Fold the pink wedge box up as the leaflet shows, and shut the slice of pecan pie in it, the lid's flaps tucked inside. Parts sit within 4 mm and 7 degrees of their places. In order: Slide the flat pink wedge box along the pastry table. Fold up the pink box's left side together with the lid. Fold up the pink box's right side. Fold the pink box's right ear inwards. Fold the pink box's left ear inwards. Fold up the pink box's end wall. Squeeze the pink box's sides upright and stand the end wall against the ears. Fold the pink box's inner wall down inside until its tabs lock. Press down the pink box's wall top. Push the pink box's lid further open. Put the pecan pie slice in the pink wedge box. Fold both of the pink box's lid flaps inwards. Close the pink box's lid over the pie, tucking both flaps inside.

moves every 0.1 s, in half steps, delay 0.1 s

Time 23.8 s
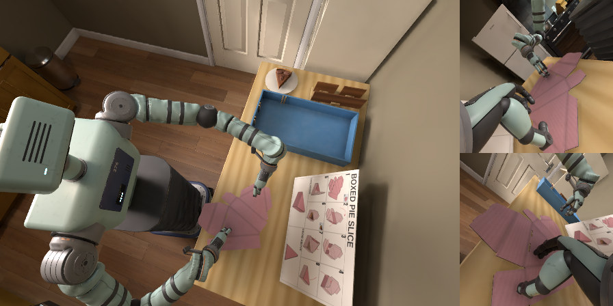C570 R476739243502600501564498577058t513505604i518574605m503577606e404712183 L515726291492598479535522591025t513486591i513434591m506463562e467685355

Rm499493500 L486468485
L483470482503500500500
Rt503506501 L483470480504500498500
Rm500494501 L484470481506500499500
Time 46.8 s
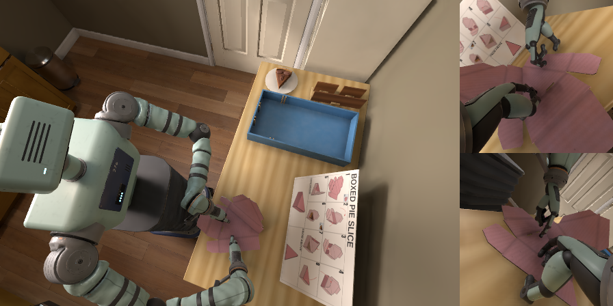C570 R487743233489599511500489599025t513513590i513565591m505537562e426701187 L472739265487599503406487530000t527434579i524408602m504466554e456702345

R499500514
R499500514
hold
hold
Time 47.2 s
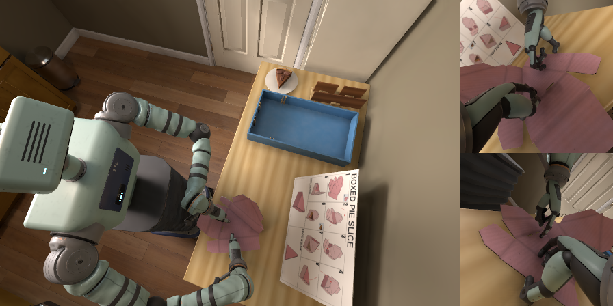C570 R487743235489599510500490599027t513512591i513565591m505537562e426702188 L472739265487599503406487530000t527434579i524408602m504466554e456702345

hold
R501496506504500501500t501502500
R500490507509500502500t501503500
R500484507513500500500 Li504498499
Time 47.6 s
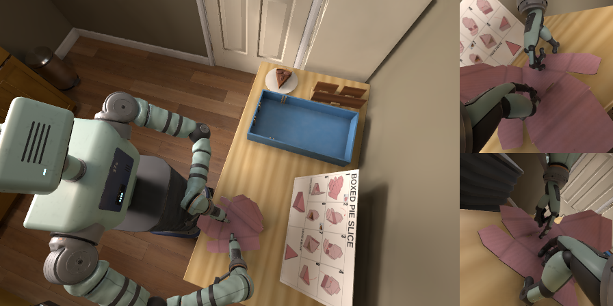C570 R487742236489599512500488599027t513511591i513565591m505537562e426702188 L472739265487599503405487530000t527434579i524408602m504466554e456702345

R501482506516500499500t501505498
R500482507517502500500
R500482507514502501500t501506498
R499480512510500500500t501506497
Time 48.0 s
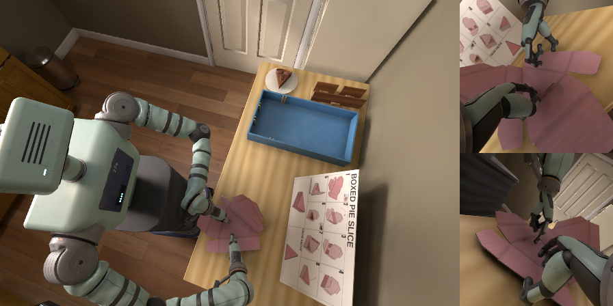C570 R487739236489597523501477597028t513510592i513566591m505537562e425702187 L472739265487599503405487530000t527434579i524409602m504466554e456702345

R499480514t500504498
R500482517503500502500t500505499i500497500m500500499
R502484521t500505499i500496500m500500498 Li505498499
R504488525500500500500m500500497
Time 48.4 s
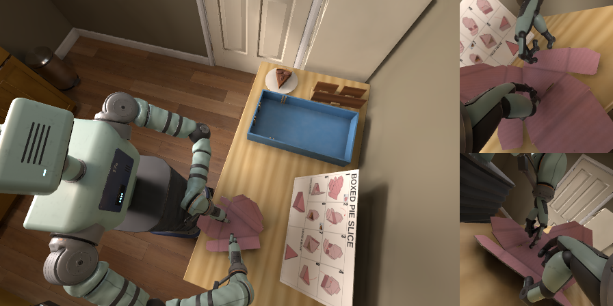C570 R487735237488596526502474597027t514511591i513564591m505537562e425701187 L472739265487599503405487530000t527434579i523408602m504466554e456702345

R504492528497500500500 Li505498500
R503498522 Li505498500
R502504517m500500499
Rt498506499i500498499
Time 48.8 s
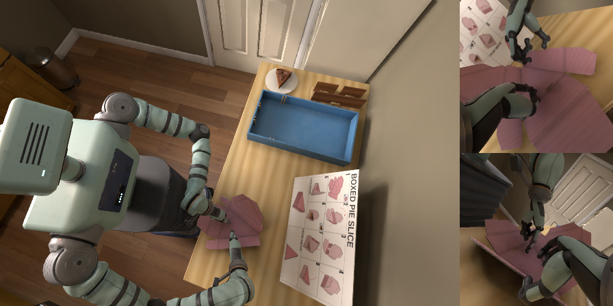C570 R488732240489597523502477597025t515511591i514562591m505537559e427700187 L472739265487599503405486530000t527434579i525405601m504466554e456702345

Rt498508499i500497499m500500499
Rt500504500i500502501m500500504 Li503503501
Rt499504500m500500504 Li502503501
Rt498503500 Li502504501
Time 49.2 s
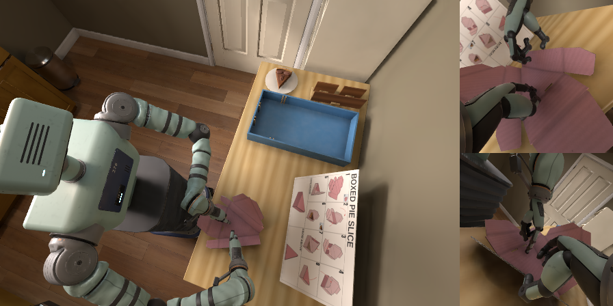C570 R488732240489597523502477597023t516514590i514562591m505536562e427700187 L472739265487599503405486530000t527434579i526404601m504466554e456702345

Rt497504500
Li501504501
Rt496503501
Li501505502
R500506507500498500500t495501501i500502500
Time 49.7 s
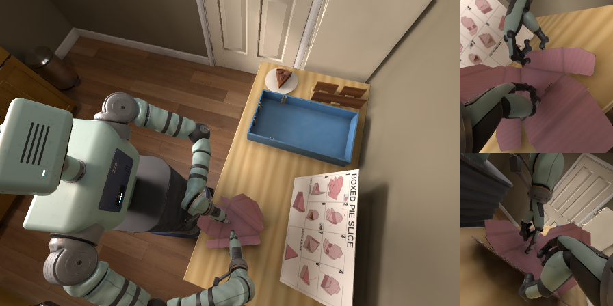C570 R488732240489597524502476597022t516515590i514563592m505537563e427700187 L472740265487599503406486530000t527434579i525404600m504466554e456702345

R500500500497498500500t494501501
R500500490494498501500i499502500 Li500506503
R501508476490498500500t497500501 Li500507503
R498522469486498499500t502498500 Li498508503
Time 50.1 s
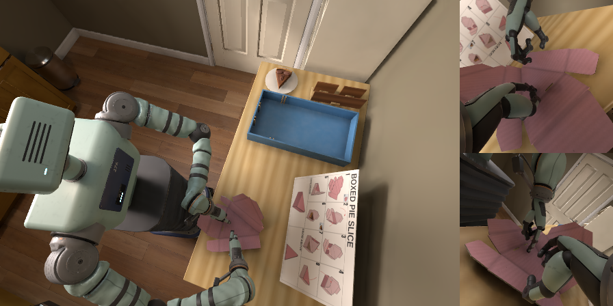C570 R488733238488597520501480598023t510515591i513565592m505537563e427699187 L472739265487599503406486530000t527434579i527405601m504466554e456702345

R498538473486498499500 Li498507503
R499536482490498500500 Li498508503
R500516493494500501500 Li498508503
Rt501500500
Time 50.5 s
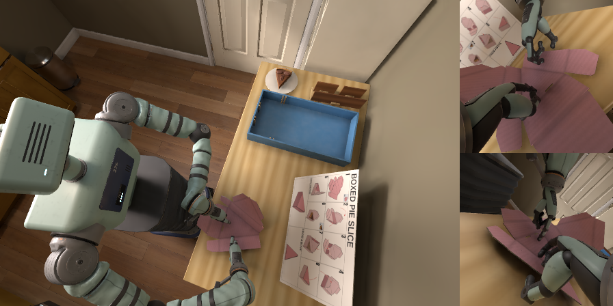C570 R488740233488599511500489599025t512514591i513565592m505537563e427699186 L472739265487599503406486530000t527434579i526405601m504466554e456702345

Li498509503
hold
Li497510503
hold
R499498504 Li497511503
Li497512504
hold
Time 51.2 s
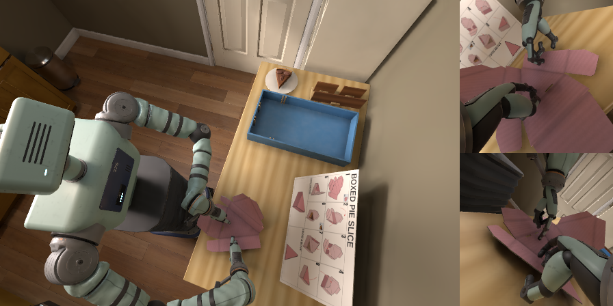C570 R488740233488599511500489599025t513514591i513565592m505537563e427699186 L472739265487599503406486530000t527434579i525405601m504466554e456702345

R499498502
Li497513504
hold
R500506510503500500500
R500512520 Li497514504
R498506523506500499500e498518516
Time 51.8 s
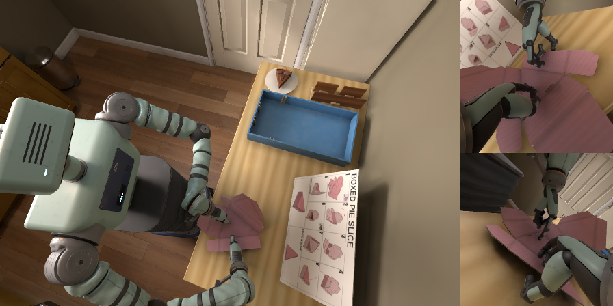C570 R488741234488599512500488599025t513514591i513565592m505537563e426700187 L473739265487599503406486530000t527434579i525406601m504466554e456702345

R498498523507502500500 Li497515504
R497488520512502501500
R498478516514502501500
R499472514513502500500 Li496515504
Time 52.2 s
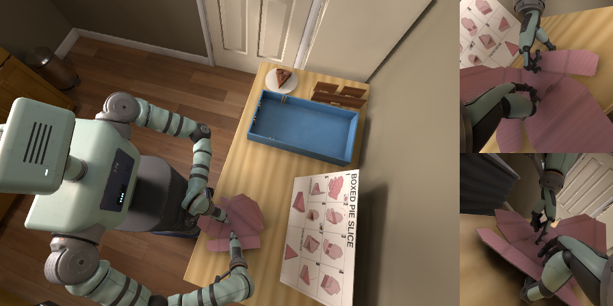C570 R487740239488597520501480598025t513513591i513565592m505537563e426703189 L473739265487599503406487531000t527434579i525406601m504466554e456702345

R498468516508500499500t500499500i500498500
R502472514t500503499i500497499m500500499 Li497516505
R507476510t501508498i501493498m500500497 Li497516505
R505484506t501513497i502490497
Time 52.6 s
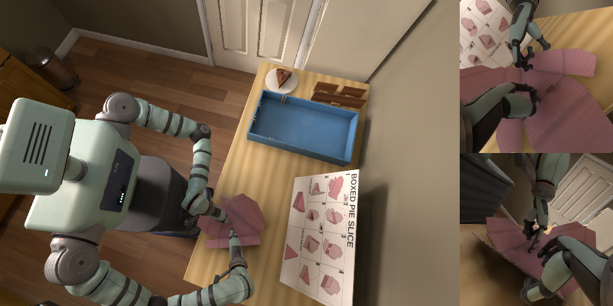C570 R488735242489596524501476597024t513513591i514563591m505537562e426702189 L473739265487599503406487531000t527434579i524406601m504466554e456702345

Rt500510498m500500497
R500496503t500498500i499505501m500500502
Rt500494501i498508503
R501496506t500496500i499504502
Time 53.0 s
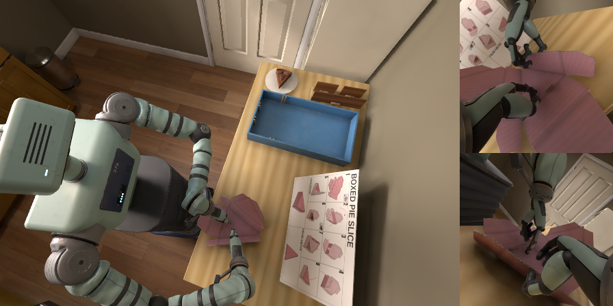C570 R488734242489596524501476597019t514517590i514561591m505537561e427702189 L473739265487599503406487531000t527434579i524407602m504466554e456702345

R506494512497500500500t500499500
R512492521494500501500t499500500i500497500
R515494526493498500500t499502500
R517496530490498500500t500507498i501495498m500500498
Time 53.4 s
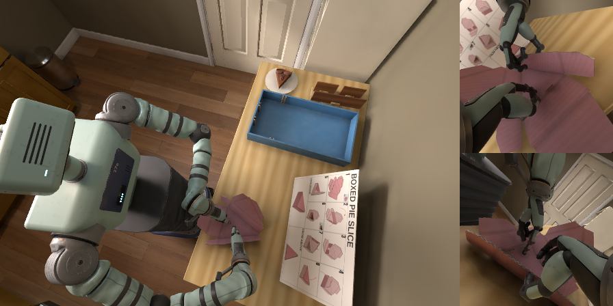C570 R491733245488597521500479598021t514515591i514560591m505537562e430700191 L473739265487599503406487530000t527434579i524407602m504466554e456702345

R516500532490498500500t500513497i501491496m500500497 Li496516504
R515502534490500500500t500513496i501491496
R512506534488500499500t500513496i501492496m500500497
R508506529491498498500t500507498i500496499m500500497 Li496517503
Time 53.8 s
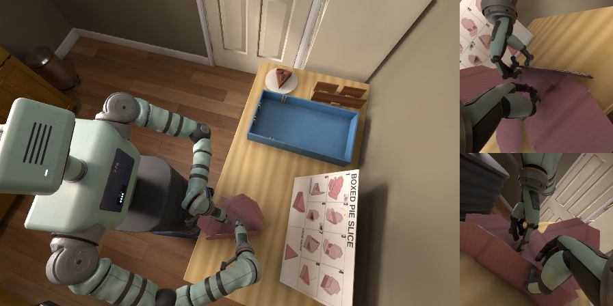C570 R494734251488598514500486599007t514525588i515551588m505537559e434699195 L473739265487599503406487531000t527434579i524407602m504466554e456702345

R505498504496498499500t500503500i500498501
R501488476497500500500t499490504i498510505m500499504 Li496518503
R498492463t499487504m500499504 Li496518504
R496500465i499506503
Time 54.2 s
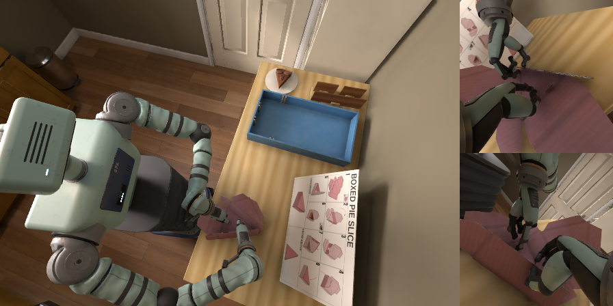C570 R495733249488599511499489599007t514524590i515553590m505536559e436698196 L473739265487599503406487531000t527434579i524407601m504466554e456702345

R493504470t500489501i499506501m500501502 Li496518504
R492506474t500496500m500501502
R488498473498502499500t500497499i499506499
R480486473498506499500t500500499 Li497519504
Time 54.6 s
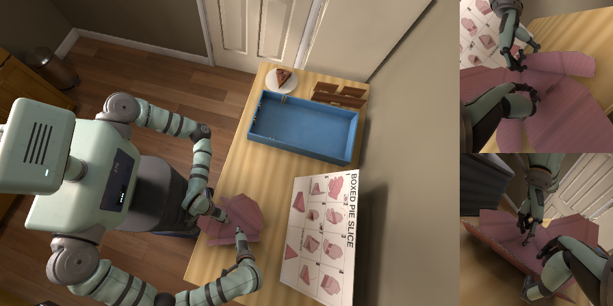C570 R493735242488599511499489599022t514514591i514561592m505537562e434698192 L473739265487599503406487531000t527434579i523409601m504466554e456702345

R477472480499516502500t499499500i499504500 Li498518504
R478464489498528503500t499498500i499504500
R478462493496536502500 Li499514503
R474468495496536502500t500498500i500503500 Li499513503
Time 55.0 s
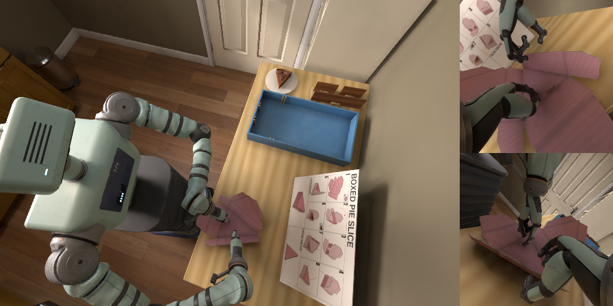C570 R489729238490599510515491598026t513512591i513566591m505537562e427697184 L473739265487599503406487530000t527434579i522413603m504466554e456702345

R465476494496536502500t500498500e452504467 Li499512503
R459486492496538502500t500498500i500502500 Li499511503
R454492491496538502500t500498500 Li500510503
R454494491496536502500t500498501i500502501 Li500509503
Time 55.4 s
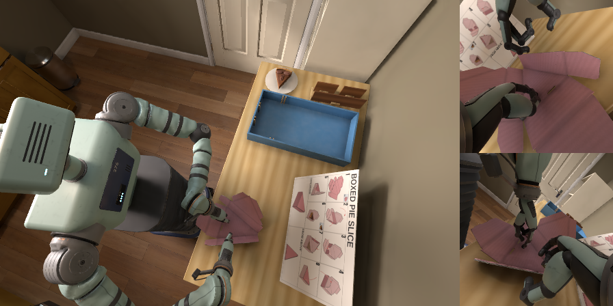C570 R481724236492599510543495590030t513510591i513569591m505537562e417697176 L473739265487599503406487530000t527434579i522413604m504466554e456702345

R454494488496536502500
R452496487496536502500t500498501i500502501
R452496487496536502500i500501501 Li501508502
R452496487496536502500t501498502i500502502e444496481 Li501507501
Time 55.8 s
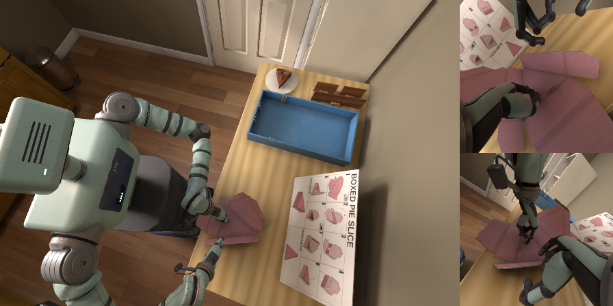C570 R470724233493599508566498575033t513508592i513571592m505537562e404695169 L473739265487599503406487530000t527434579i523413604m504466554e456702345

R454494485496536502500e446496485
R456494485496534502500t500499501 Li501506501
R473496492499520502500t499500500
R491498498 Li502505501
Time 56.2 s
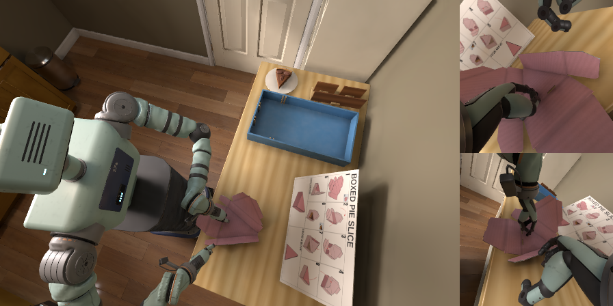C570 R460723230495600507583500555035t513507593i513572594m505537562e392694165 L473739265487599503405487530000t527434579i523412604m504466554e456702345

Li502504501
R502500501499500502500 Li502503501
Li502502501
R502498501500500500500 Li502502500
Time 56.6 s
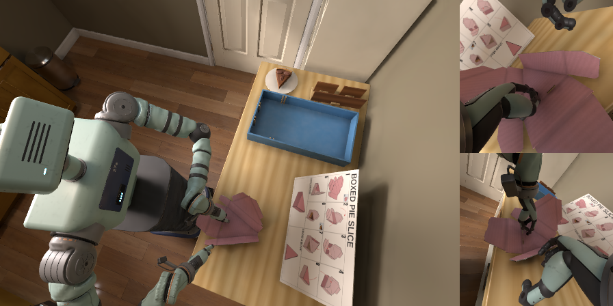C570 R460723230494600507584501554035t513507593i513572594m505537562e391694165 L472739265487599503405487530000t527434579i523411603m504466554e456702345

Li502501500
Rt512507503i500507502m500500504 Li503501500
Rt535524501i502524501m499509527
Rt545544490i504537494m498545543
Rt534558476i507535489m498582524 Li503500500
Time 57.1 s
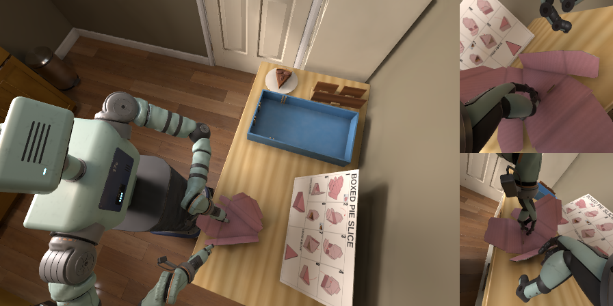C570 R460723230494600507584501554033t527514596i513582597m505536571e391694165 L472739265487599503405487530000t527434579i523411603m504466554e456702345

Rt505559466i507523487m500582495
Rt489541475i506511491
Rt490519487i503504496m501511493 Li503500500
Rt492506499i502498502m500494505 Li503499500
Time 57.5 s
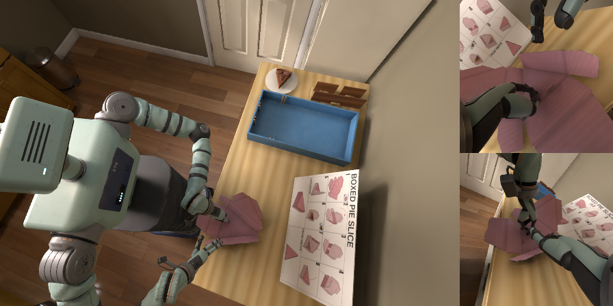C570 R460723230494600507584501554029t557579566i521618584m504623591e391694165 L472739265487599503405487530000t527434579i524411602m504466554e456702345

Rt494496508i502492508m500454517
Rt488489514i502482515m500419495
Rt482484514i501479515m501422461 Li503498500
Rt481488508i501485510m503456449 Li503497500
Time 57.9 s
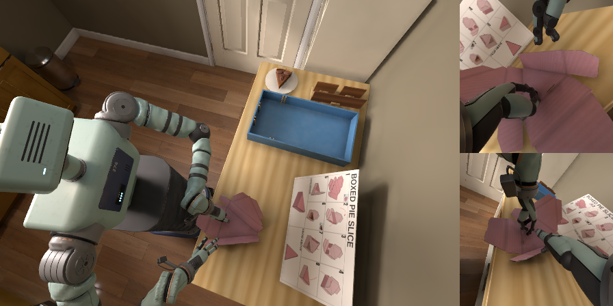C570 R460723230494600507584501554001t547580571i524611591m502578606e391694165 L472739265487599503405487530000t527434579i524410602m504466554e456702345

Rt487493503i500492504 Li504496499
Rt494498499i500495502 Li504497499
Rt498498499m500500496 Li504497499
R498502493500500497500t500497501 Li504496498
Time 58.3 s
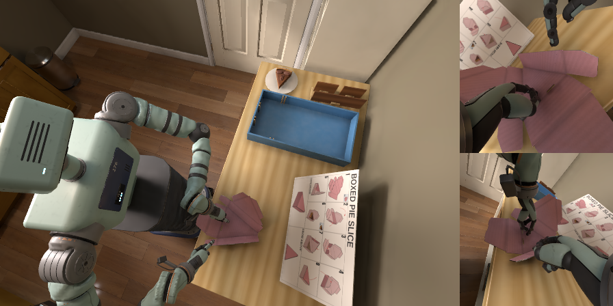C570 R460723230495600507584501554000t528569579i524595601m505534556e391694165 L472739265487599503405487530000t527434579i524410603m504466554e456702345

R472520471497504488500t500497501
R449538454496510479500 Li501499499
R462556474495512484500
R485564506497512490500e451560545
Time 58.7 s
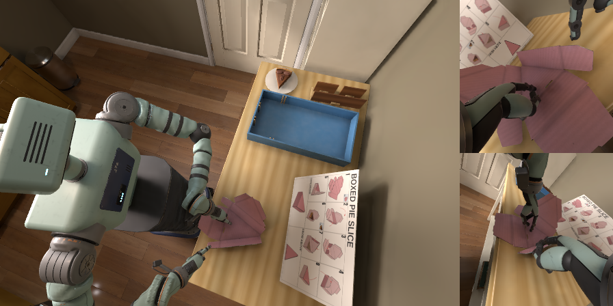C570 R455728224503600506586494551000t528566579i524593602m505534554e376695165 L473740265486599503406486530000t527434579i528400599m504466554e456702345

R497544538498508496500e484564548 Li499506503
R492520557497504500500i501501500 Li499508504
R499504562499504502500 Li499510505
R504494558499504502500 Li498511505
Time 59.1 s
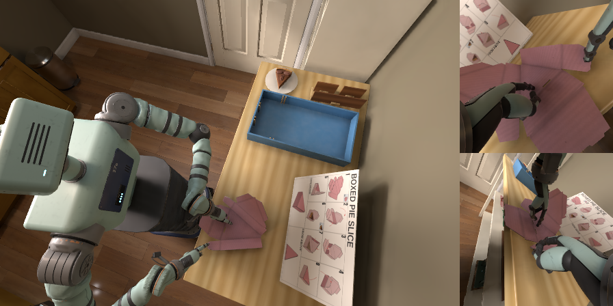C570 R452737230508600504588491546000t528566579i524592602m505534554e371707174 L472740265486599504406485530000t527434579i527398597m504466554e456703345

R516490552500504500500 Li498512505
R528488543500504500500 Li497513506
R540492530500504500500 Li497515506
R547496518500506500500 Li497516506
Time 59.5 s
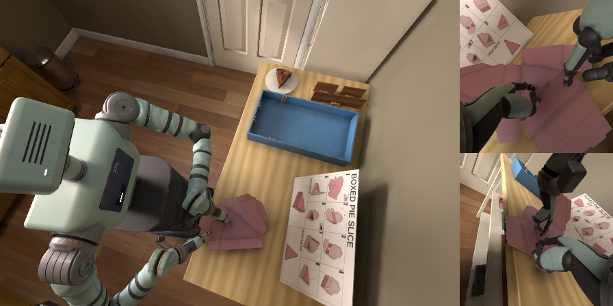C570 R457736242508600503590491543000t528566579i524593602m505534554e383716183 L473740265486599504406485530000t527434579i526399598m504466554e456702345

R548500503500506500500 Li497518507
R545502486500504500500 Li496518507
R536502475500504500500 Li496519507
R522502474 Li496520507
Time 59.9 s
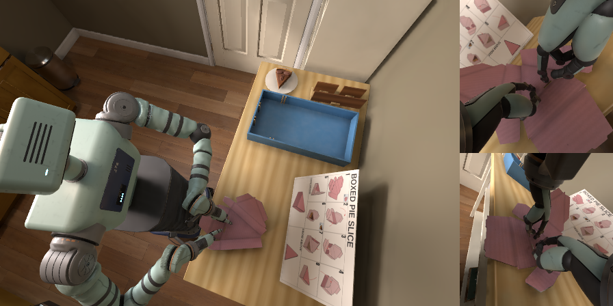C570 R467737241508600503592492539000t528566579i524593602m505534554e390716184 L473740265486599504406486530000t527434579i526400598m504466554e456702345

R500498497 Li496521507
R479494524500498497500 Li496522507
R467492530500496497500 Li496523507
R460492523500496500500 Li496524507
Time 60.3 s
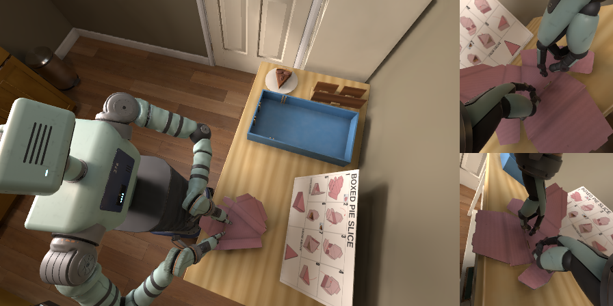C570 R467737241508600503592491539000t528566579i524593602m505534554e389717184 L473740265486599503406486530000t527434579i525402599m504466554e456702345

R457492510500496500500
R456494499500496500500e463498492 Li496523506
R462498491499496502500e461492488 Li496524505
R470500487e468488486
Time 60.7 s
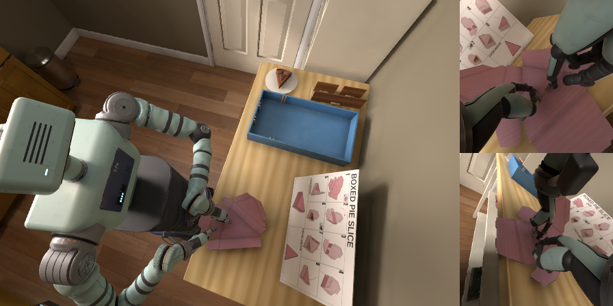C570 R458736243509600504590491542000t528566579i524593602m505534554e382717184 L473739265487599503406486530000t527434579i524404601m504466554e457702345

R483500492500498500500 Li497524505
Li498521503
hold
hold
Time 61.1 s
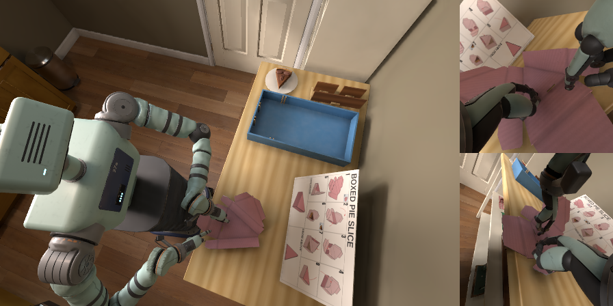C570 R454736241508600503590491543000t528566579i524593602m505534554e378715182 L473739265487599503406487530000t527434579i522415604m504466554e456702345

hold
Li500507502
Li501502502
Li501498501
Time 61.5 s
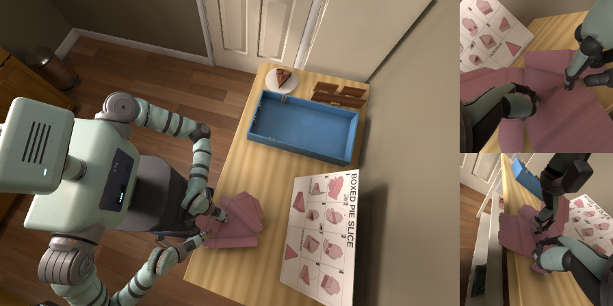C570 R454736241508600503590491543000t528566579i524593602m505534554e378715182 L473739265487599503406486530000t527434579i521429605m504466554e457702345

R500496500 Li501495501
R500476487500494500500 Li501493500
R503452470500488500500 Li502491500
R517460445503484500500 Li502489500
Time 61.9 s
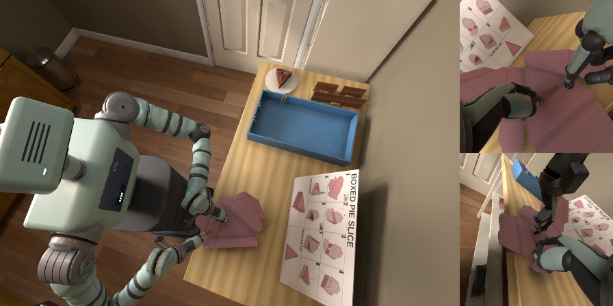C570 R454734240509600503589491545000t528566579i524593602m505534554e378713180 L472739265486599503406486530000t528435580i521428606m504466554e457702345

R534482425504480498500e490438447 Li502487499
R544498415504478495500e488448459 Li503484498
R548508416504480495500e496458469 Li503482497
R546528439505480494500 Li504480496
